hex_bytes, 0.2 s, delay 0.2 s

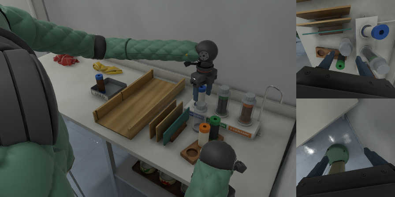R 144 673 392, 0 100 0, 57 0 -82, 110. L 205 604 863, -1 100 0, 83 1 56, 66. Base. Camera 804, -3 58 82, 100 6 0

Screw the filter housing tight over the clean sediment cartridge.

8008008008008008000008007FD8E57E77FF7FF676800800800
